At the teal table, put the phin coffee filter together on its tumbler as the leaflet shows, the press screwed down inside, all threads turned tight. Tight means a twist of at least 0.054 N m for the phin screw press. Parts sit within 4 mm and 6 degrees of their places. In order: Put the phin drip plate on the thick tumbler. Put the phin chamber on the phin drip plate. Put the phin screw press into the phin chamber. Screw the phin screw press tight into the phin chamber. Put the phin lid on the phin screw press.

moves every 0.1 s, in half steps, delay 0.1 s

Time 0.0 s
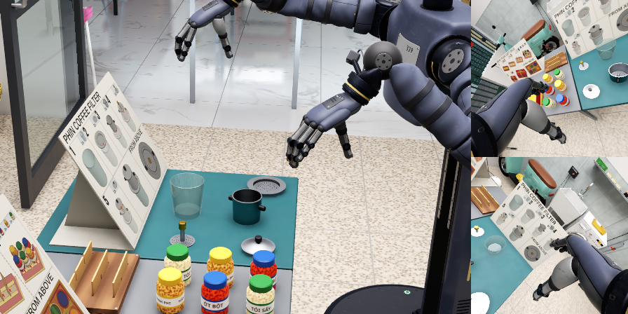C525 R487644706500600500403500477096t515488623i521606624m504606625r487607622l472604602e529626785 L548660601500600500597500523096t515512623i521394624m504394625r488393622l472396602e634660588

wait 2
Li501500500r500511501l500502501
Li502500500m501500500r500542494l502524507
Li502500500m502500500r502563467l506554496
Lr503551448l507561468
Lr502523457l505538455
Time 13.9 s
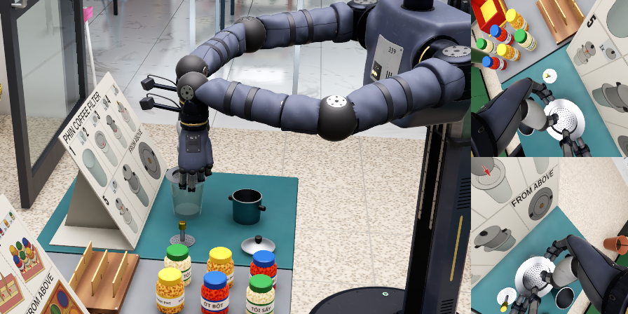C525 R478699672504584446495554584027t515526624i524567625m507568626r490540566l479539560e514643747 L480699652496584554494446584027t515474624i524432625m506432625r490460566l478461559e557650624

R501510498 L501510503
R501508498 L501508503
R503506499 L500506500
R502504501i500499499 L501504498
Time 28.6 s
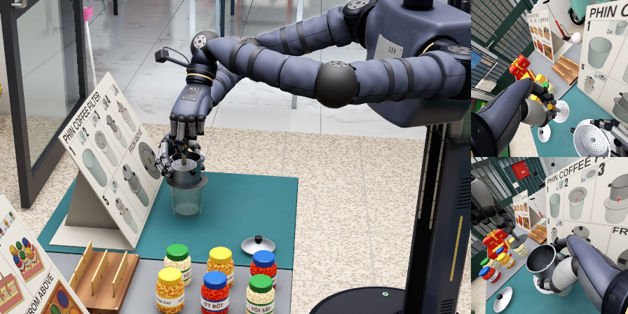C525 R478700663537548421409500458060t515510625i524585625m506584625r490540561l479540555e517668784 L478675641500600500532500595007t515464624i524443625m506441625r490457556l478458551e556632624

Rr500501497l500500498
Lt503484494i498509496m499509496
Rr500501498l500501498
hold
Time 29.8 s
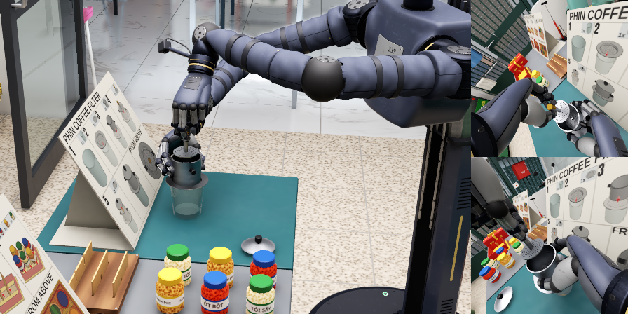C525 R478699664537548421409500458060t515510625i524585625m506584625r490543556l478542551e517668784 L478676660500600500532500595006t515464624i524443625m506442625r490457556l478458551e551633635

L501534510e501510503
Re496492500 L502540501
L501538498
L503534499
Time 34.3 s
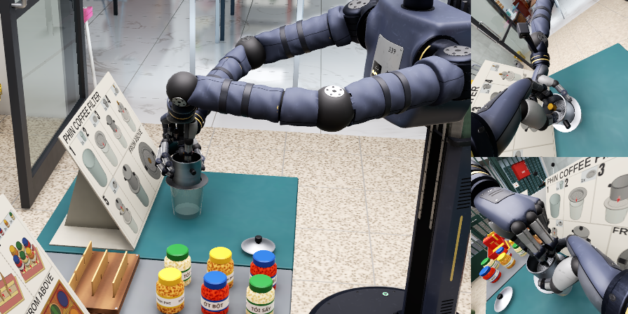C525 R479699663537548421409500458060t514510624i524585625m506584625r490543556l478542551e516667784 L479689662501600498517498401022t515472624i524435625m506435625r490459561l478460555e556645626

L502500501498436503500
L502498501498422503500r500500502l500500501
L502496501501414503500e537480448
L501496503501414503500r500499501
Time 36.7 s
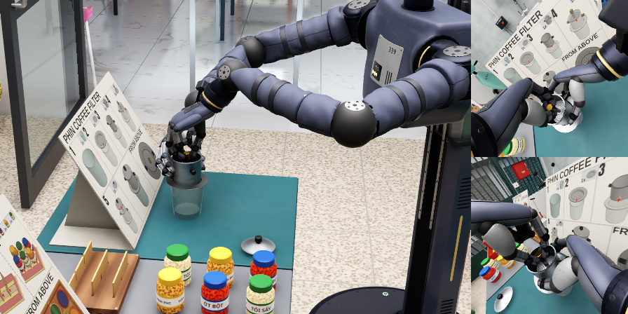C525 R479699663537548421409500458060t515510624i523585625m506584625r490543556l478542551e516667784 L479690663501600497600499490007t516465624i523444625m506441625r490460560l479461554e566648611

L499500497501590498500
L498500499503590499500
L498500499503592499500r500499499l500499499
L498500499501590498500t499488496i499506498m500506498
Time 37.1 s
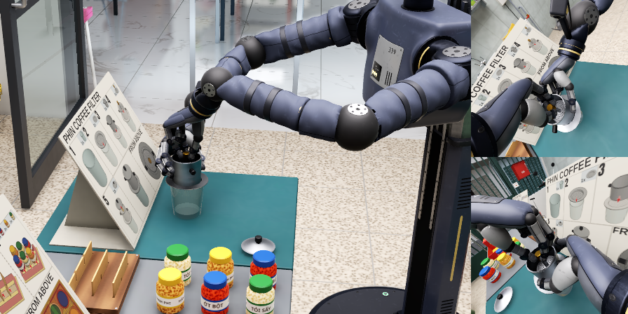C525 R478700663537548421409500458060t516510624i523585625m506584625r490543556l478542551e516667784 L479690663501600497572497431007t516464624i523444625m506441625r490459557l479460552e565650612

L500500500501580498500t499496499i500502499m500502499
L499500502501560498500t500501500i500499500m500499500r500501500l500501501
Rt502536492 L499500502501512498500t500502500i500498500m500498500
L502500501500464500500t500503500i500497500m500497500
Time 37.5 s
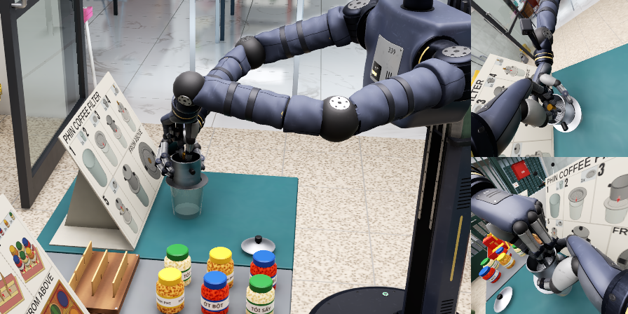C525 R478700664537548421409500458060t516510624i523585625m506584625r490543556l478542551e516667784 L478690663500600497522497403010t516466624i524443625m506440625r490459557l478460552e557649624

L504500498499432502500t500504500i500496500m500496500e540504438
L504498498501416503500t499506500i500492500m500496500r500500502l501501503
L502496501501410503500t499504500i500494500m500497500r500499505l501501504
L500498504501410503500m500498500r500500505l500500503
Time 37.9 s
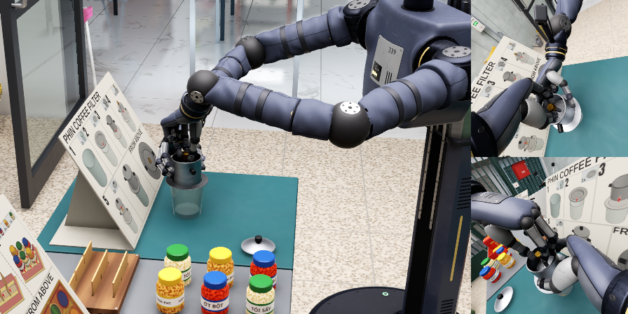C525 R479699663537548421409500457060t516510624i523585625m506584625r490543556l478542551e516667784 L479690662500600497568497426020t516471624i524436625m507436625r490460558l479461554e566649612

L500498504501412503500l500500502e512520491
L501500503501406503500r500500502l500500502e498562520
L500502500501392503500t500499500m500501500r500500504l501500504e482566543
L500500500499384502500t500495500i500504500m500505500
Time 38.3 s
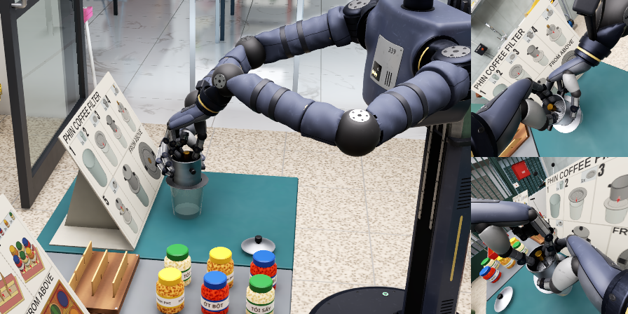C525 R479699663537548421409500458060t516510624i523585625m506584625r490543556l478542551e516667784 L479689663500600498599499486023t515472624i524434625m507434625r490460563l478461557e566657614

Rt501536492 L499498502499382502500
L499500502499380502500t500495500i500504500m500505500
L499502502499378502500t500496500i500505500m500505500e446494598
L501502503497394501500t500496500m500505500e453470586
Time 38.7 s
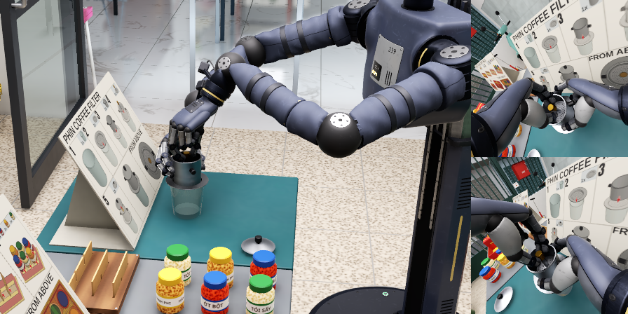C525 R479699664537548421409500458060t515510624i523585625m506584625r490543556l478542551e516667784 L478689663500600499582501558014t515468624i524438625m507439625r491460566l479461560e559659625

L503502502498420499500t500501500i500505500m500503500e461450563
L503500499498464499500i500505500m500501499e484454521
R501498498 L503498499499516497500t500498500i500502500m500503499
L503500499499564497500t501489498i499502499m499505498r500500499l500500499e524490438
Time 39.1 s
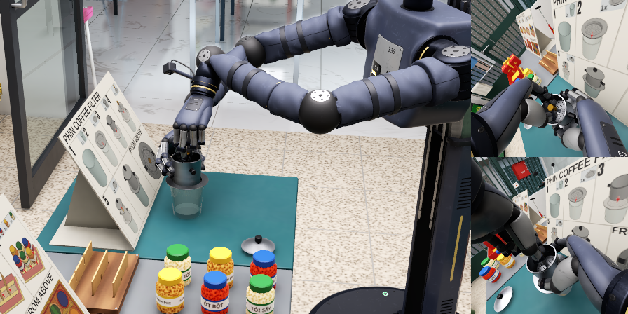C525 R478700664537548421409500458060t514510624i523585625m506584625r490543556l478542551e516667784 L478689663500600497538503593011t515468625i524443626m507441626r490460566l479461560e551651638

L501500498502598497500t502485496i498505498m499508497r500500497l500500497
L503500499502614497500t501486495i498507497
L503500499502620497500t501485495i498508497m500508496r500500497l501500497
L503500499501616498500t500484494i498509496m500509496r499500497l501499497
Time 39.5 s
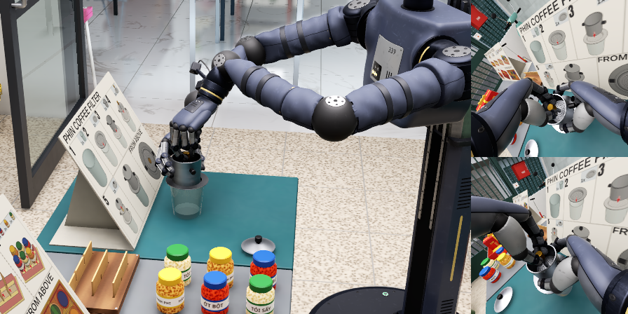C525 R478700663537548421409500458060t514510624i523585625m506584625r490543556l478542551e516667784 L479690663501600497585501552007t516465625i524443626m506443626r491460564l479461558e559650622

L500500500501606498500t500482493i498510496m500510495
L500500500501600498500r500500497l500500498
L498498499504596498500t499483494r500499497l500500498
L498498499504592498500l500500498
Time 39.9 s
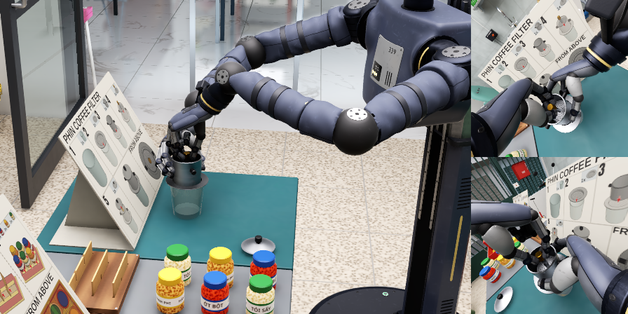C525 R479700663537548421409500458060t514510624i523585625m506584625r490543556l478542551e516667784 L479690663501600496597498475007t516465624i524443625m507443625r490460560l479460555e567652611

L500498500501592498500
L500500500501594498500i498509497r500499498l500499498
L500500500501592498500t499488496i499506498m499507497
L500498500500580500500t500496499i500502499m500502499r500501500l500500501
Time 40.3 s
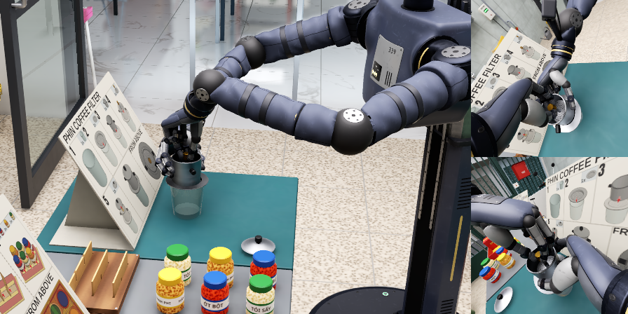C525 R478699663537548421409500458060t514510624i523585625m506584625r490543556l478542551e516667784 L479690663501600498552497415007t516465624i524443625m507443625r490458557l478459552e561652619

L502498501500562500500t500501500i500499500m500499500r500501501
L502496501500536500500t500502500i500498500m500498500
Lt500503500i500497500m500497500
Lt500504500i500495500m500495500r500500501
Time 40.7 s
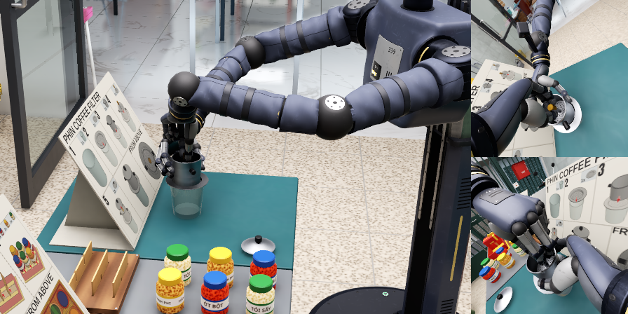C525 R478700664537548421409500458060t514510624i523585625m506584625r490543556l478542551e516667784 L479689663500600498517498402011t516467625i524442625m507441626r490459558l478460553e556650627

Rt504535493i499483499m500481496 Lt499505500i500494500m500493500r500500503l501501502
Lt499503500r500500504l501501504
Li500497500m500498500
Rt503536492i498482498 Lr500500502l500500504
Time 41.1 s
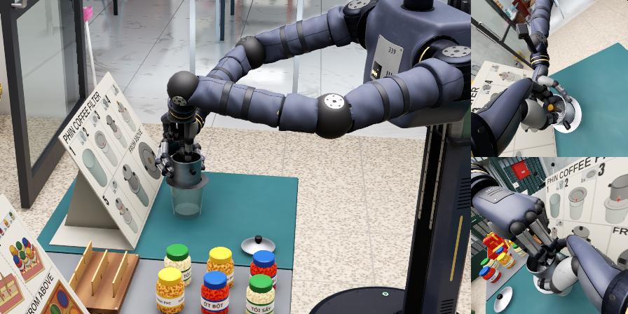C525 R478700663537548421409500458060t515510624i523585626m507584625r490543556l478542551e516667784 L479689663500600498517498401022t515472625i524436625m507434626r490459561l479461555e556650627

Lr500500502l500500502
L500500500500494500500r500500502l500500502
L500500500500472500500r500500502
L502502501500448500500r500500502e529514450
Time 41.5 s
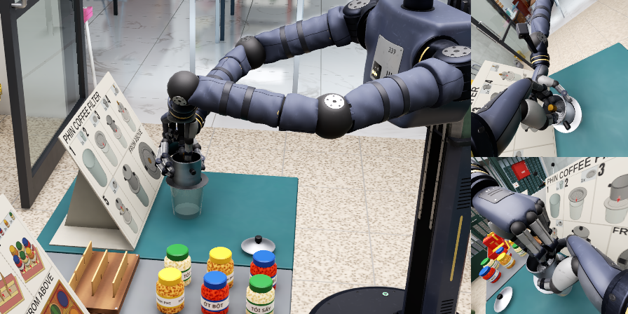C525 R478700663537548421409500458060t515510624i523585626m507584625r490543556l478542551e516667784 L479689663500600497518497402023t515472625i524434625m507434626r490459564l479461559e556650627

L503500499499428502500
L503498499499416502500
L502498501501410503500
L501500505501408503500e524514475
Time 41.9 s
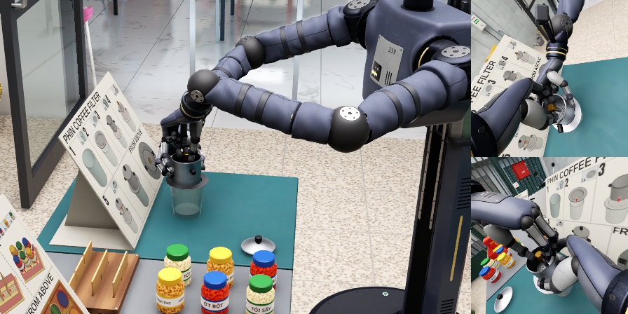C525 R479700663537548421409500458060t515510624i523585626m507584625r490543556l478542551e516667784 L479690662501600497569497428023t515472625i524434625m507434626r490459566l479461559e565653613

L501500505501408503500e511542502
L499500502499398502500e495566532
L498500499499386502500t500496500i500503500m500504500
L499498502498380503500t500494500i500505500m500506500
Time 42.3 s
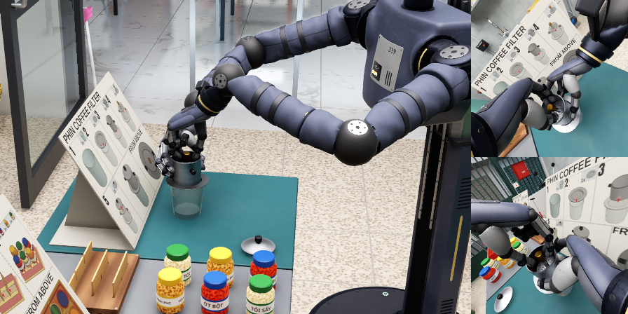C525 R479700663537548421409500458060t515510624i523585626m507584625r490543556l478542551e516667784 L479690663501600498600498491023t515472625i524434625m507435626r490459566l479461559e565662617

L499498502498380503500m500506500
L499500502497380501500t500495500i500505500m500506500
L501502503497382501500t500495500i500505500e446468589
L501502503497402501500t500500499i500505500m500501499e455446571
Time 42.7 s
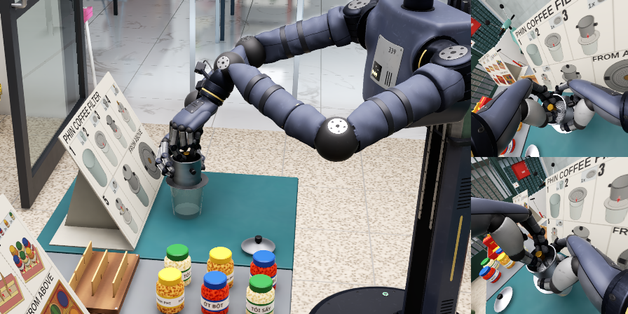C525 R478700663537548421409500458060t515510624i523585626m507584625r490543556l478542551e516667784 L478689663500600499578501563012t515467625i524440625m507441626r490459566l479461559e558662629

L502500501497430501500i499506500e469442547
L503498499498480499500t501494498i499502499m499505498e485446505
L503498499499532497500t502486497i499503498m499508497r500500498l500500498e507458460
L502498497502576497500t502483495i498506497m499510496r500500497
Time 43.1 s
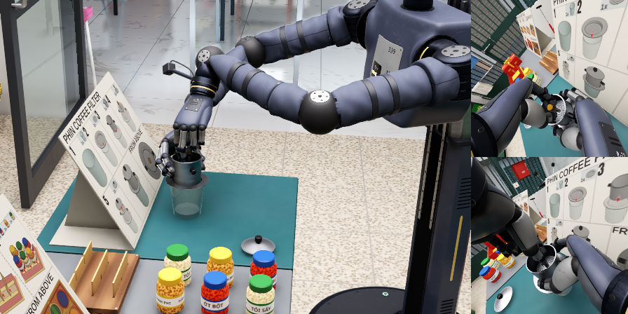C525 R478700664537548421409500458060t515510624i523584626m507584625r490543556l478542551e516667784 L478690663500600497539503592010t515467624i524444626m507440626r490459566l479461559e551651638

L504500498502604497500t501485496l501500497
L504500498502616497500t499485495i498508497m500510496r500500497
L501500498502620497500t499483494r500500497l501499498
L500500500502614497500t499482493i498510496m499511495l500500498
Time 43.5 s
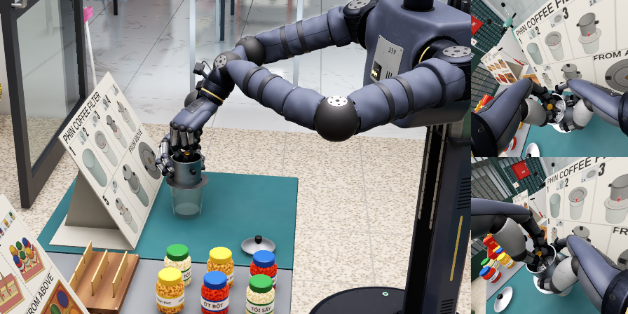C525 R479700663537548421409500458060t515510624i523584626m507584625r490543556l478542551e516667784 L479690663501600497588500547007t517464624i523443625m506442626r490460562l479461557e559650620

L500498500503604499500r500500497l500500498
L501500498503598499500l500500498
L499500497503596499500t498482494m500511495r499499497l500499498
L498498499503592499500
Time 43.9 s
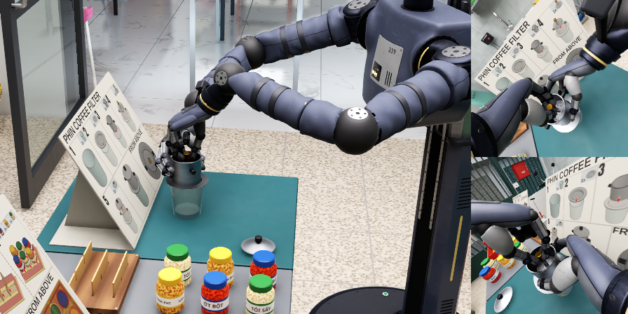C525 R478700663537548421409500458060t515510624i523584626m507584625r490543556l478542551e516667784 L479690663502600497595498470006t516463624i523443625m505442626r491460559l479460554e567651611

L498500499501592498500
L498500499501592498500t498482493i499508497r500499499l500499498
L499500502501588498500t498489496i499505498m500507497l500500499
L500500500501576498500t500498500i500501500m500501500r500500501l500500501
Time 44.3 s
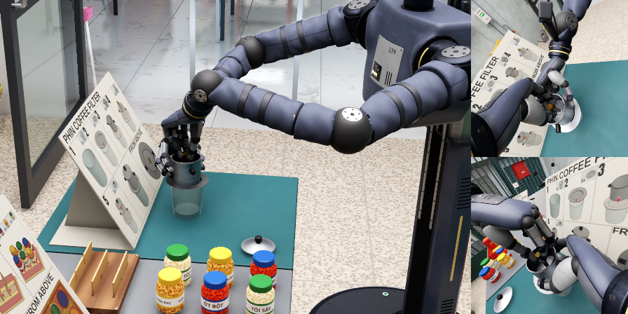C525 R478700663537548421409500458060t515510624i523585626m507584625r490543556l478542551e516667784 L479690663501600497555497417006t516464625i524444625m505442626r490459557l478459552e563653617

L502500501501546498500t500501500i499499500m500499500r500501501
L502500501500496500500t500502500i500497500m500497500
L500498500499452502500t500503500i500496500m500496500e529506454
L501498498499426502500t499506500i500493500m500494500r500500501l501501501
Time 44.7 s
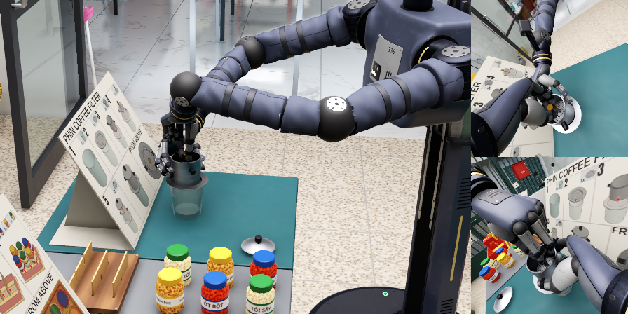C525 R478700664537548421409500458060t515510624i523585626m507584625r490543556l478542551e516667784 L479690663501600498532497405011t516467625i524441625m505440626r490459558l478459553e560652621

L503498499499414502500t499507499i500493500m500495499r500501504l500500502
L503500502499410502500t499504499i500496500m501497499l500500502
Rt502537491i499482498 L502500504499408502500r500501503l500500502e522518478
L500498504501406503500r500500502e507550508
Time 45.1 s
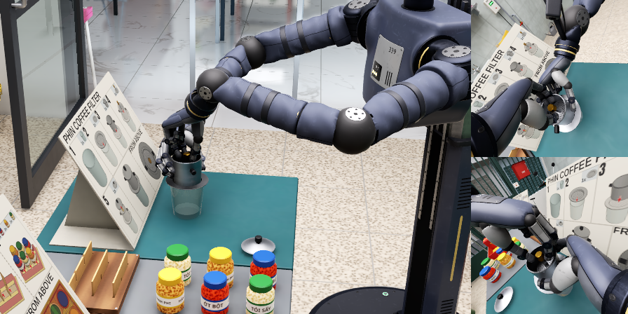C525 R479700663537548421409500457060t515510624i523585626m507584625r490543556l478542551e516667784 L479690662501600497577497436023t516473624i524434625m506434626r490460561l478459555e566652612

L499500502499396502500r500500502l500500502e493568535
L498500499499384502500t500496500i500504500m500505500r500499504l501501504
L500500500498380503500
L499498502496380502500i500505500m500505500
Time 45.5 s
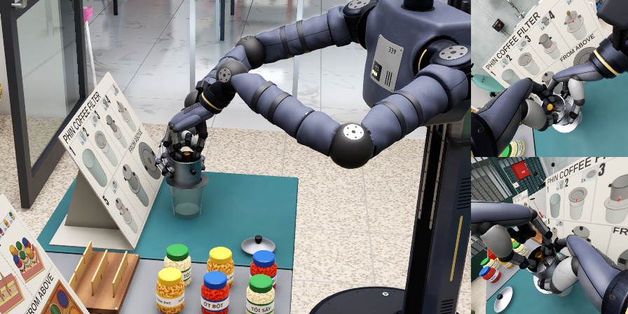C525 R478700663537548421409500458060t514510624i523584626m507584625r490543556l478542551e516667784 L479690663501600498600499507022t515472624i524435625m506435625r490460564l478460558e565662617

L499502502497378501500t500497500i500505500m500506500
Rt503536492i499483498 L501504503497384501500t500497500i500505500m500505500e446460586
L503502502497406501500t500497500i500505500m500506499e457440563
L503498499497440501500t500499500i500505500m500501499e471440539
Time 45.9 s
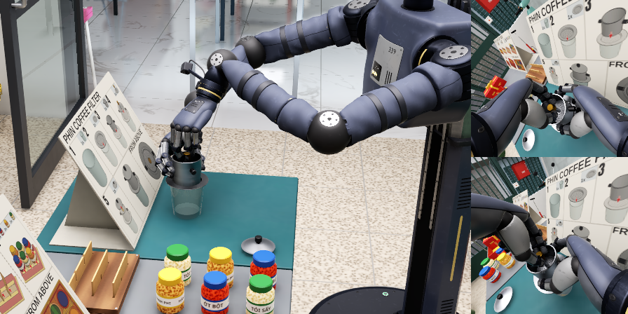C525 R478700664537548421409500458060t514510624i524584626m507584625r490543556l478542551e516667784 L478690663500600498552502585011t515468624i524442625m506441626r490459566l479461560e553656636

L503498499498492499500i500501500m500503499e492458498
L503498499501542498500t501492498i499503499m500506498r500500499l500500499
Rt505536493 L503500499502582497500t501485495i498506497m499509496r500500497l500500497
L503500499502608497500t500487496m499507496l501500497
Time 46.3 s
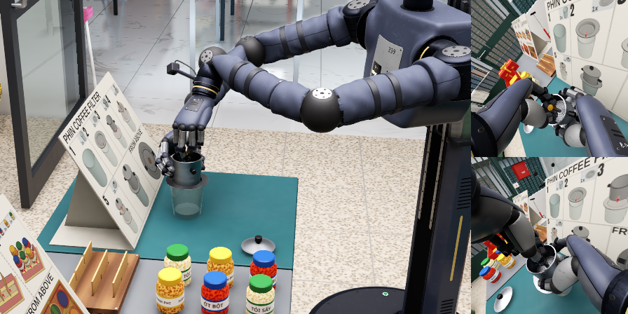C525 R478700664537548420409500458060t514510624i524584626m507584625r490543556l478542551e516667784 L478690663500600497550502587010t516467624i524443626m507442626r490459566l479461560e553650634

L503500499502618497500r500500497
L503500499502618497500t499487496i499507497m500507497r500500497l501499498
L500500500502610497500t500486495i499508497m500508497l500500498
L500498500501602498500t500484494m500509496r500500497l500500498
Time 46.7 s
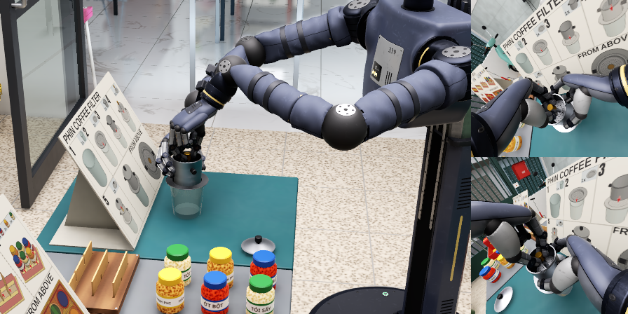C525 R479700663537548421409500458060t515509624i524584625m507583625r490543556l478542551e516667784 L479690663502600497598499522007t516465624i524444625m506443625r490460562l479460556e563652616

L500500500503598499500i498508497r500500497l500500498
L498500499504594498500t499485495l500499498
L499500497503592499500r500499497l500499498
L498500499501594498500
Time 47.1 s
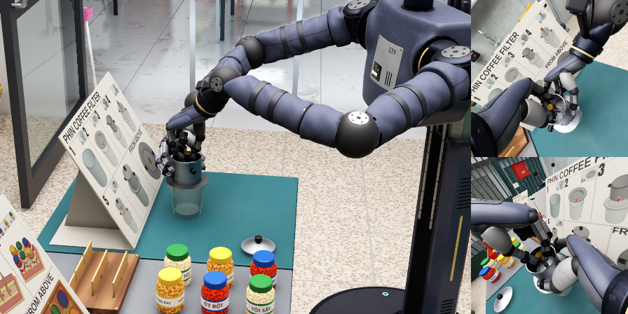C525 R478700663537548421409500458060t515509624i524584625m507583625r490543556l478542551e516667784 L479690663502600497587497451006t516465624i524444625m506443626r490460559l479460553e567653612

L500500500501596498500l500500499
L500498500501586498500t499493498i499504499m500504498
L500498500501572498500t500501500i500499500m500499500r500501501l500500501
L502498501500548500500t500502500i500498500m500498500
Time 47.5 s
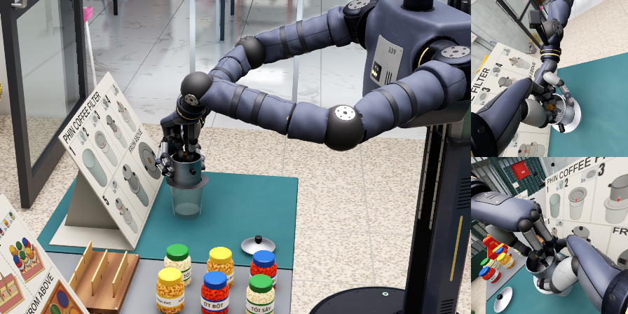C525 R478700663537548421409500458060t516509624i524584625m507583625r490543556l478542551e516667784 L479690663501600498532497405007t516465624i524444625m506443626r490459557l478459552e557651625

L502498501500522500500t500503500i500497500m500497500
Lt500503500i500496500m500497500
Lt499505500i500493500m500492500r500500502l500500502
Lt499503500m500494499r500501503l501502503
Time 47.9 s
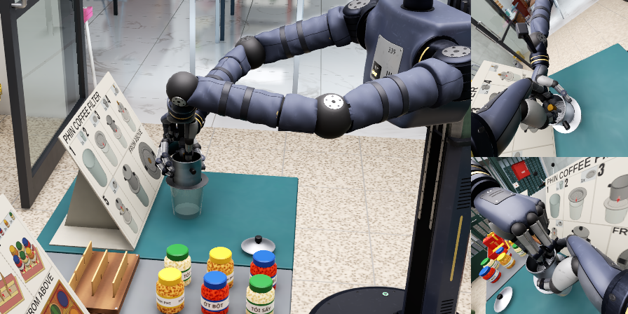C525 R478700664537548421409500458060t516509624i524584625m507583625r490543556l478542551e516667784 L479690663501600498516498401013t516468624i524441625m506440626r491460558l478459553e555650628

Lr499499504l501502503
Lt499501500r500500504l501501503
Lr500499503l500500502
Lr500500502l500500502
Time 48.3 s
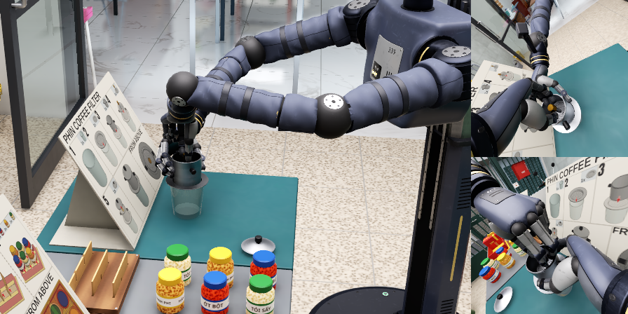C525 R478700664537548421409500458060t516509624i524584625m507583625r490543556l478542551e516667784 L479690663501600498517497401022t516472624i524435625m506434625r490460562l479461557e555650628

L500500500499484502500r500500502l500500502
L499500502499460502500e525510457
L500500500497436501500
L503498499499418502500r500500501
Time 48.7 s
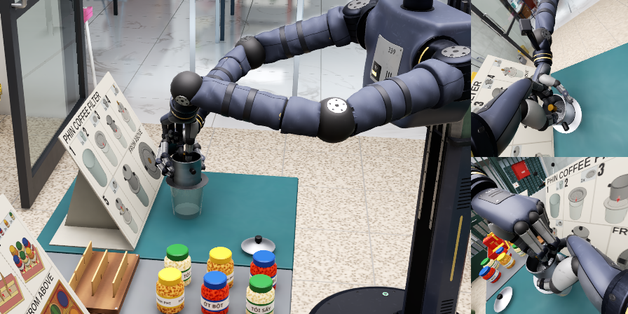C525 R478700664537548421409500458060t516509624i524584625m507583625r490543556l478542551e516667784 L478690663501600497530497405023t515472624i524435625m506434625r490460565l479461559e558651623

L502498501499408502500
L503498502501408503500e528504463
L501498505500408504500e518532489
L501500503498402503500e500564523
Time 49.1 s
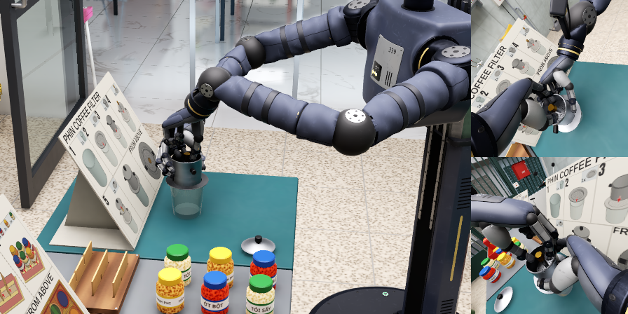C525 R479700663537548421409500458060t516509624i524584625m507583625r490543556l478542551e516667784 L479689663502600497581497441023t515472624i524435625m506434625r490460566l479461559e566653613

L499500502498390503500e485562547
L499500502499382502500t500496500i499505500m500504500
L499498502498380503500
L500500500496380502500i500505500m500504500
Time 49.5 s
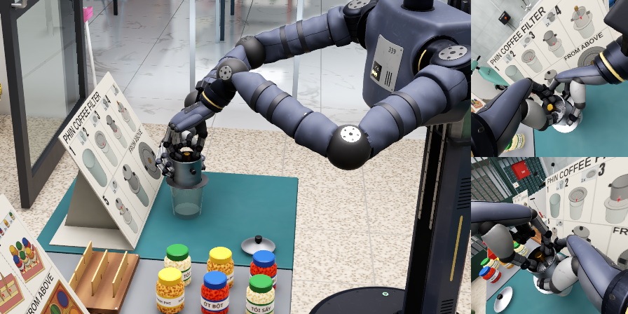C525 R478700663537548421409500458060t516509624i524584625m507583625r490543556l478542551e516667784 L479690663502600498599499516021t515472624i524436625m506434625r490460566l479461559e564663620

L499502502497380501500t500497500i500505500m500504500e447476587
L501502503497392501500t500497500i500505500m500504500e449446577
L502498501496416500500t500497500i500505500m500504500e462438559
L503498499497460501500t500497500i500500499m500499500e478444522
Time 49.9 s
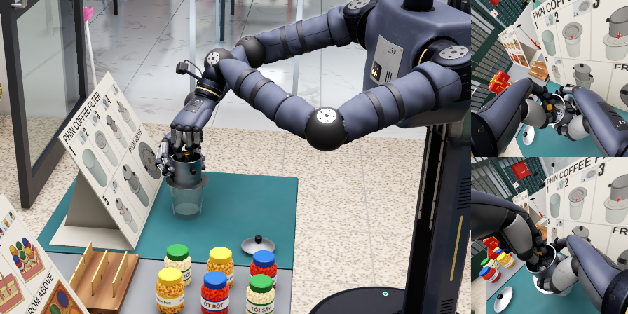C525 R478700664537548421409500458060t516509624i524584625m507583625r490543556l478542551e516667784 L478690663501600498547502588011t515467624i524443626m506439625r490460566l479461559e552655639

L503498499500512500500t500498499i500502499m500502499e502458473
L502498497502560497500t501492497i499505498m500505497r500500498l500500499e522474434
L502500497502596497500t501486495i498509497m500509496r500500497l501500497
L503500499502614497500t501483494i498509497m499509496
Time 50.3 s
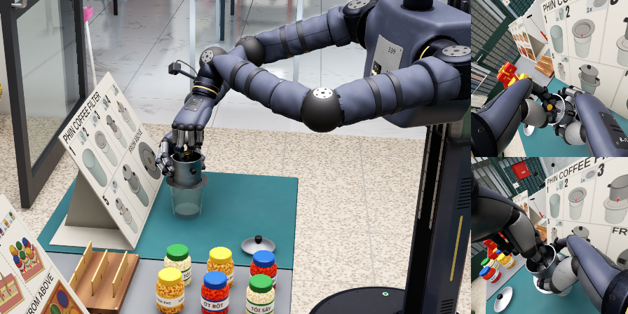C525 R478699664537548421409500458060t516509624i524584625m507583625r490543556l478542551e516667784 L478690663501600497555502583009t516466624i524444625m506440625r490460566l479461559e553649633

Rt502537492 L503500499502620497500m499508497r500500497l501499497
L501498498502616497500r500500497l500500497
L501498498504608498500t500485495
L501498498504602498500r500500497l500500498
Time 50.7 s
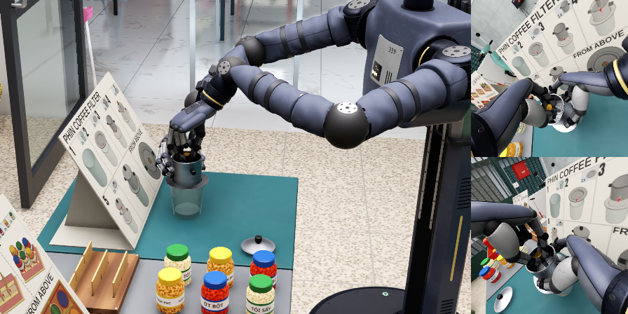C525 R478700663537548421409500458060t516509624i524584625m507583625r490543556l478542551e516667784 L479690663502600496599498514006t516464623i524446625m505441625r491460562l479460555e563651615

L499498497503596499500
L497498498503594499500r499499497l500499498
L497498498503594499500
L498498499504594498500
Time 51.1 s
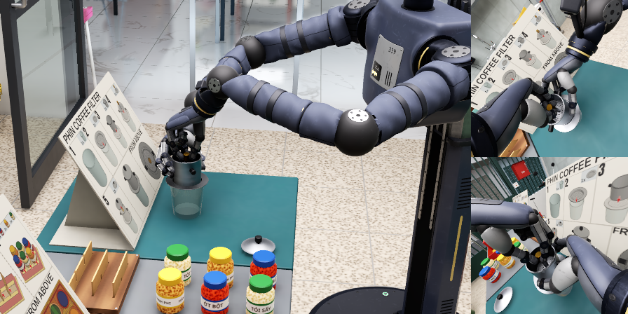C525 R478699663537548421409500458060t516509624i524584625m507583625r490543556l478542551e516667784 L479690663502600496584496445006t516464624i524446625m505441625r490460559l479460553e566652612

L498500499504594498500t499489496i499505498m500506497r500499499
L498498499503582499500t500496499i499502499m500502499r501500500
L499498502503560499500t500501500i500499500m500499500r500500501
L499498502500514500500t500502500i500498500m500498500
